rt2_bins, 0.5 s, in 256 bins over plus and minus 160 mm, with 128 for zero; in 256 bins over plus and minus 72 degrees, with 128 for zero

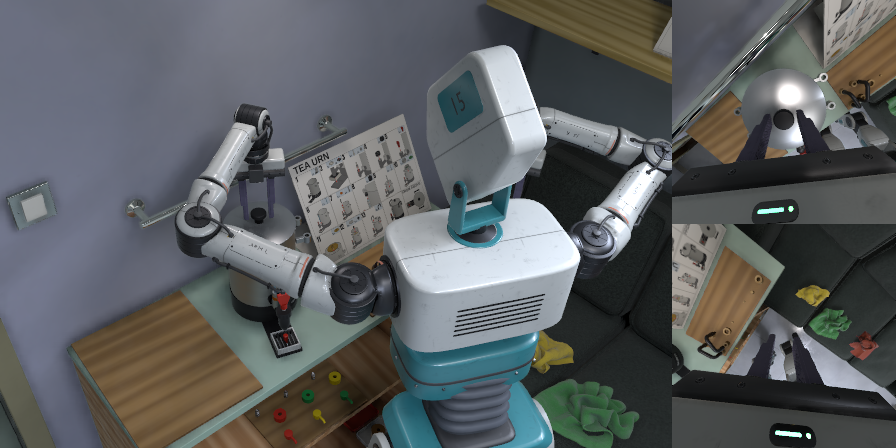R 370 -241 289, 0 0 -100, -61 -79 0, 32. L 485 339 291, 1 0 -100, -12 -99 0, 47. Base. Camera -824 520 1384, 73 -21 -65, -26 -97 1

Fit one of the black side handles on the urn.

0 128 128 128 128 128 128 190 131 90 174 127 120 131 196 128 128 128
